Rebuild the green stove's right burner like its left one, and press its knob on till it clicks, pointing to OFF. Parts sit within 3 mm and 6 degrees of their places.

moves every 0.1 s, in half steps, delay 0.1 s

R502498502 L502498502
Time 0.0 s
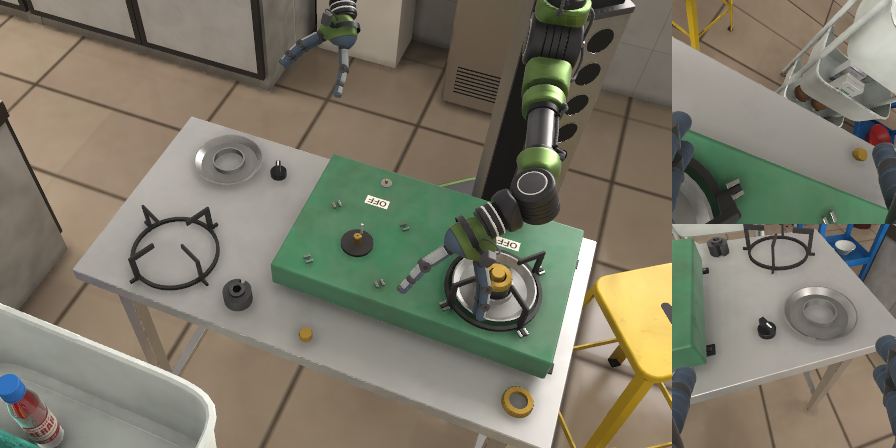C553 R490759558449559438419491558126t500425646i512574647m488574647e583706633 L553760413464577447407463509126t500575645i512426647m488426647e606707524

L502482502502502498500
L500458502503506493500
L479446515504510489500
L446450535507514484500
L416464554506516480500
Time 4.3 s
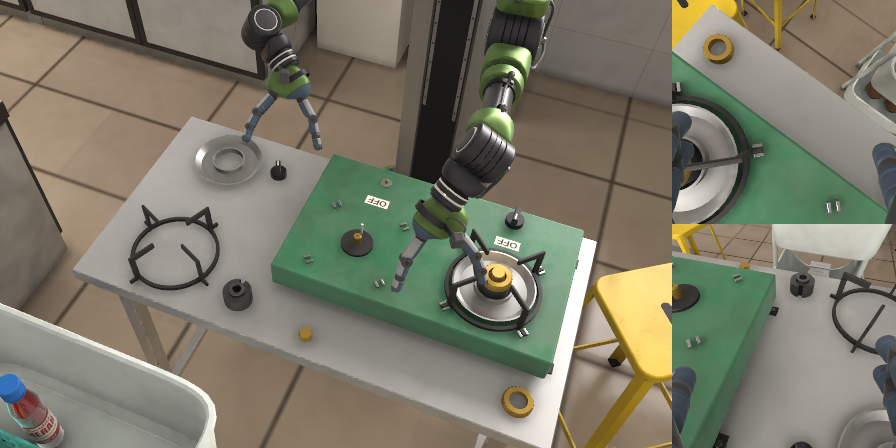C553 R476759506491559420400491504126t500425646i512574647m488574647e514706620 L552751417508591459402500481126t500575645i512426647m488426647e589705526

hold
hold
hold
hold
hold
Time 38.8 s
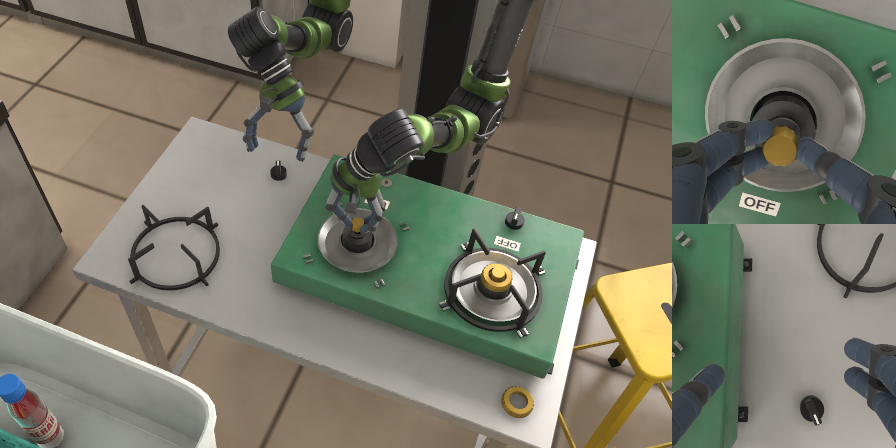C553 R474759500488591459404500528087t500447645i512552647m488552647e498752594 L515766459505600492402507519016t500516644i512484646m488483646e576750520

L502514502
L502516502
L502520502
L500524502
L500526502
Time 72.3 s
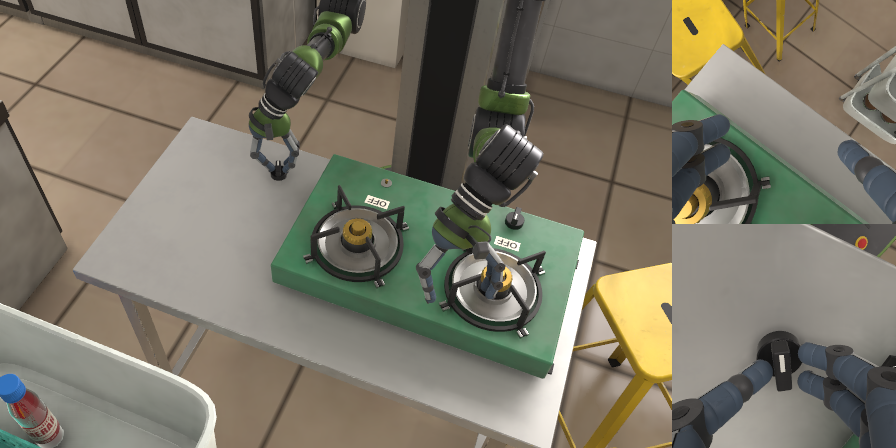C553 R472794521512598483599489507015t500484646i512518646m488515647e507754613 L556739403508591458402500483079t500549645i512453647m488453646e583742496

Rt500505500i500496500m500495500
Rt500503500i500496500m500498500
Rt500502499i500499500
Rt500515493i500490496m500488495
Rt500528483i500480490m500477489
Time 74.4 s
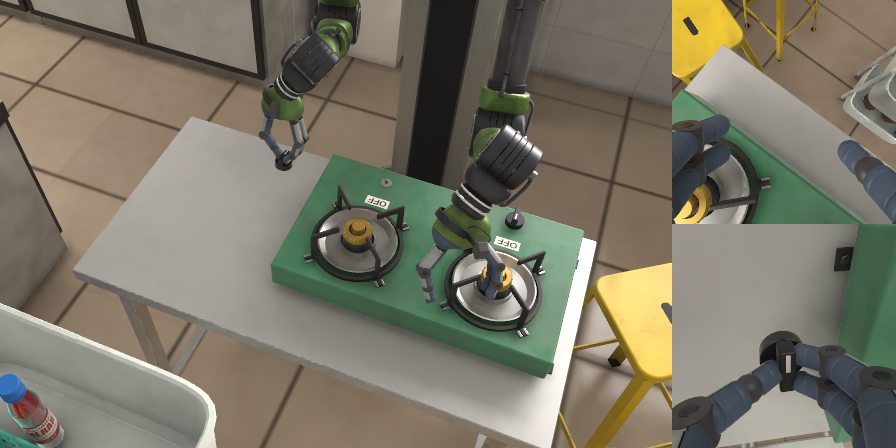C553 R476771507495593463593490463005t500491644i512514646m488512647e505753598 L556739403508591458402500483079t500549645i512453647m488453646e583742496

R508430420462530505500
R509430422461530501500t500531480i500472485m500469482
R513432423461528499500
R514432427460528495500
R516436429461526492500
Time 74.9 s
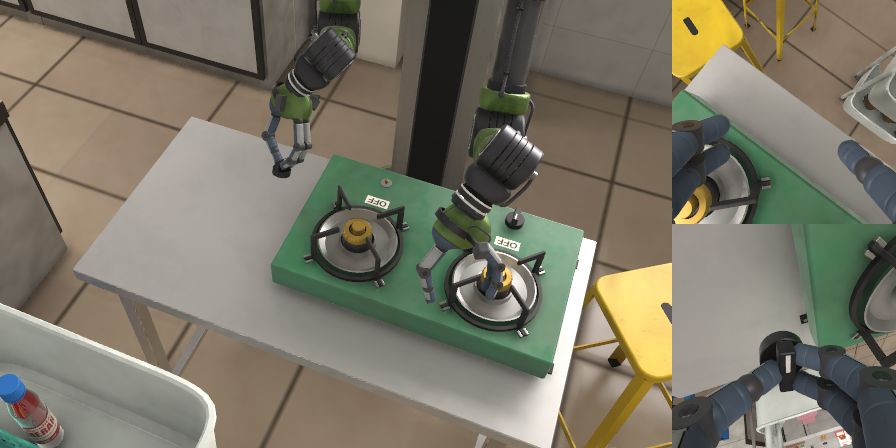C553 R478756489483579441583479448005t500491644i512514646m488512646e505751586 L556739403508591458402500483079t500549645i512453647m488453646e583742496

R517440432462526486500
R521446438461524484500
R524452443463524480500
R528460451466522475500
R530464454467522471500
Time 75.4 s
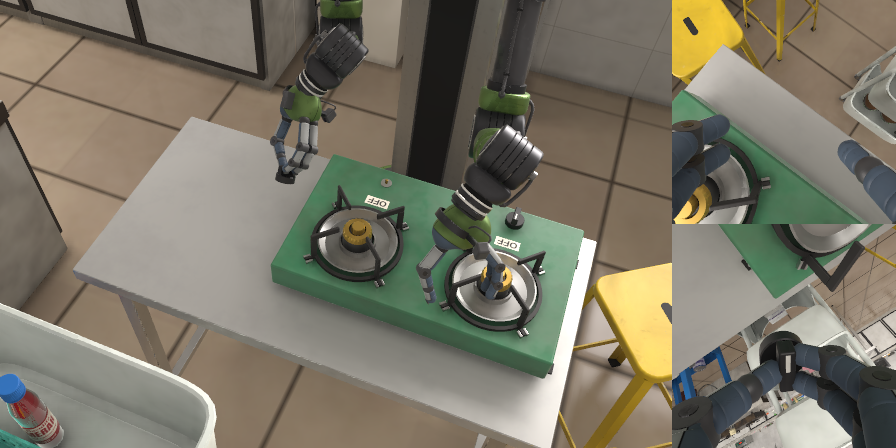C553 R482743474477562425568455442005t500491644i512514646m488512646e507748577 L556739403508591458402500483079t500549645i512453647m488453646e583742496

R532470460470520468500
R533474464472520467500
R534478470475520465500
R535482474477520462500
R536484477480520459500
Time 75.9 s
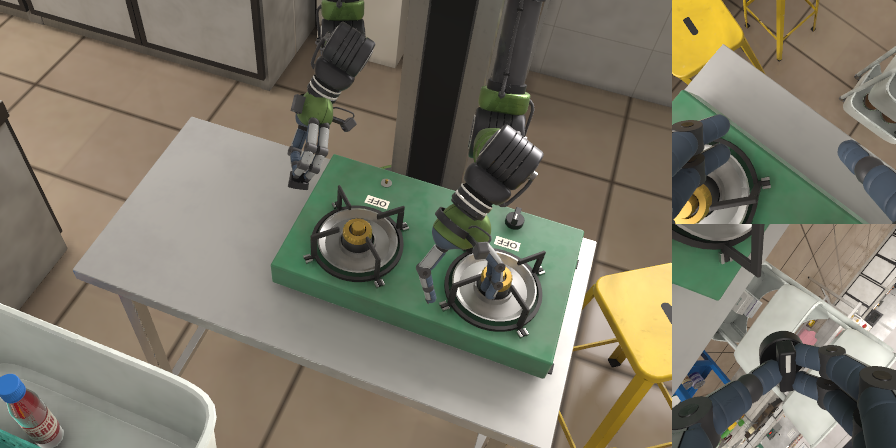C553 R490737465478551417545429445005t500491644i512514646m488512646e508746572 L556739403508591458402500483079t500549645i512453647m488453646e583742496

R538490479482520459500t500530481
R539490483484520458500
R540492485486520458500
R540494489488518458500
R541496491492518457500
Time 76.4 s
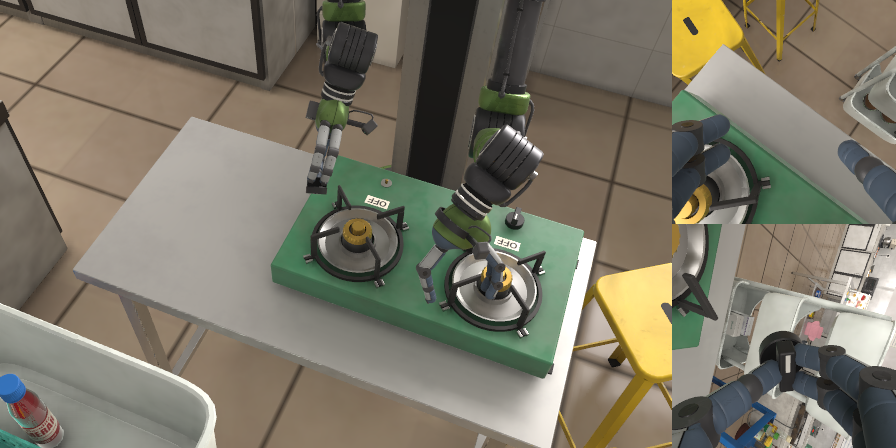C553 R498735460480547414512414451005t500491644i512514646m488512646e508745569 L556739403508591458402500483079t500549645i512453647m488453646e583742496

R541496493494518456500
R542496496496518456500
R543498498498518455500
R543500500502518456500
R544500502504518456500
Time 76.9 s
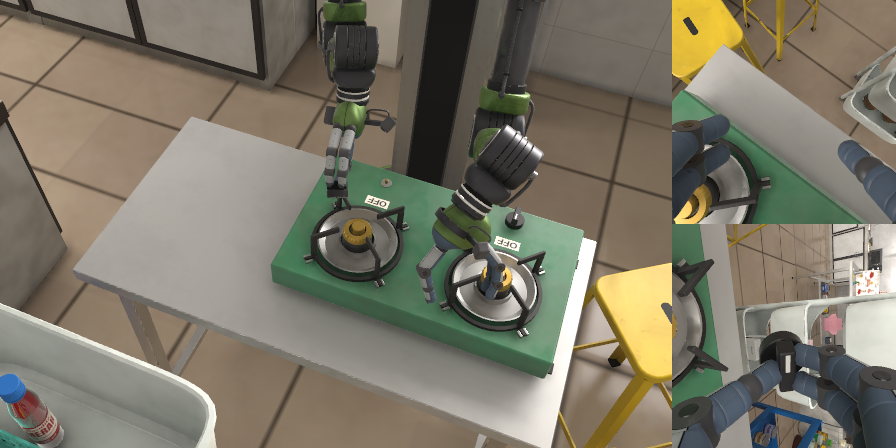C553 R507735458484550415477414454005t500491644i512514646m488512646e509743567 L556739403508591458402500483079t500549645i512453647m488453646e583742496

R545500506506520455500
R547500508508518455500
R548500512511518457500
R548500514513518458500
R549500516515518458500
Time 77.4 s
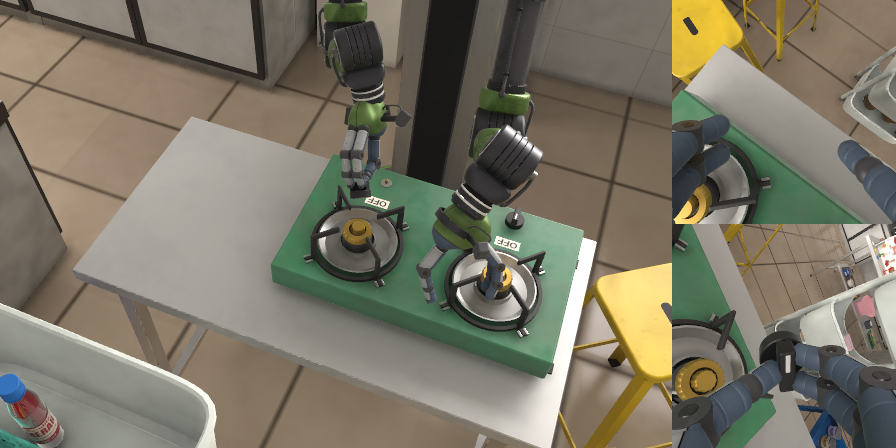C553 R518736459490559420444430455005t500491644i512514646m488512646e509742564 L556739403508591458402500483079t500549645i512453647m488453646e583742496

R549500517517518459500
R550498519517518459500
R550496521520516461500
R549496524522516462500
R549494524526516463500t500529482i500471484m500468481
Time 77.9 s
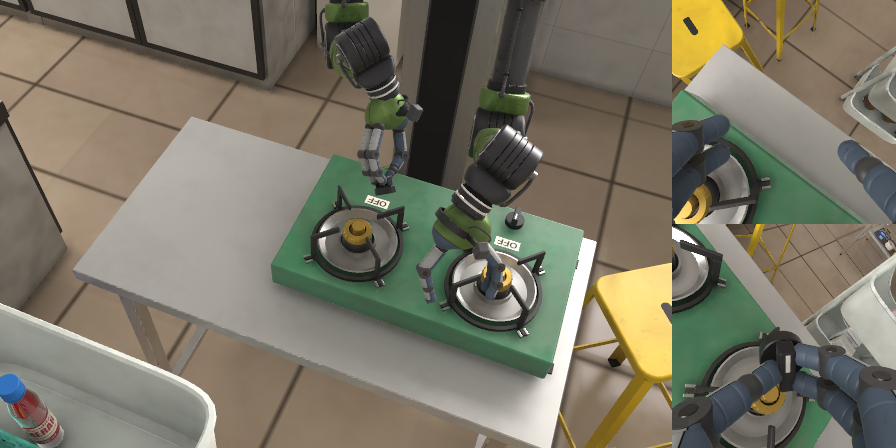C553 R529736463499571430421457457005t500491644i512514646m488512646e510741563 L556739403508591458402500483079t500549645i512453647m488453646e583742496

R547494526529518465500
R546494529529518467500
R544496531532520470500
R542496531533520474500
R538500530536522477500
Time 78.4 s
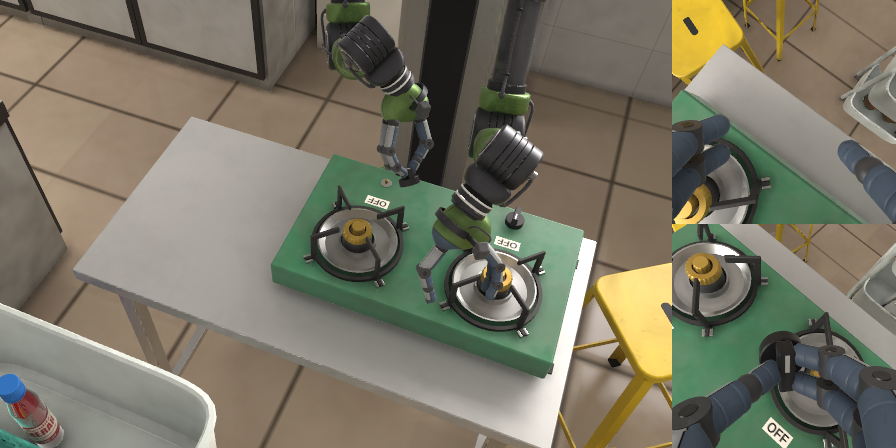C553 R539736469510584447408487463005t500490644i512513646m488512646e511739560 L556739403508591458402500483079t500549645i512453647m488453646e583742496

R533504529537524481500
R528514531538526487500
R519522530537528493500
R506536534537528500500
R494548538536528506500
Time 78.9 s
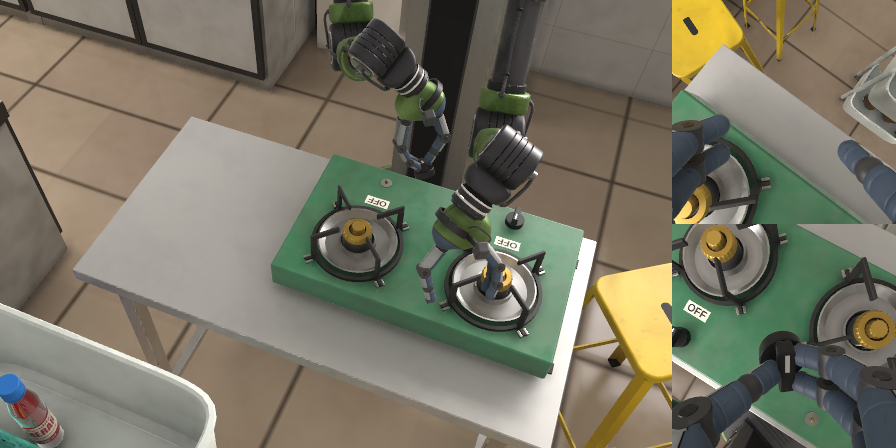C553 R545739475511595470402505481005t500490644i512513646m488512646e513738558 L556739403508591458402500483079t500549645i512453647m488453646e583742496

R483556549538526512500
R472560556539524516500
R468562559537526516500
R467558553532528513500
R477540536521522510500
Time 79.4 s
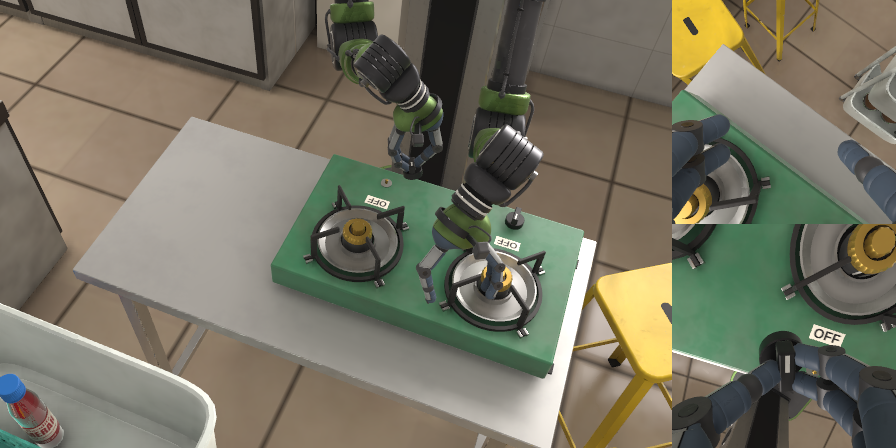C553 R540751486499600496400499501005t500490644i512513646m488512646e513741562 L556739403508591458402500483079t500549645i512453647m488453646e583742496

hold
R497504507
hold
hold
R488518521509512504500
